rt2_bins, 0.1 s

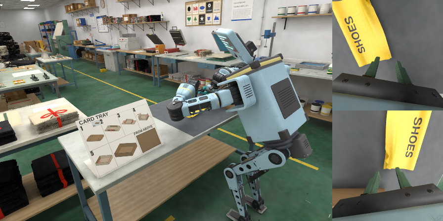R 448 -25 881, 29 13 -95, 84 44 32, 44. L 425 202 884, 16 -15 -98, -87 44 -21, 44. Base. Camera -515 1234 1474, 71 -58 -40, -65 -76 -5

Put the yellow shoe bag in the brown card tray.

0 128 128 130 127 131 128 153 128 127 130 130 130 129 153 128 128 128
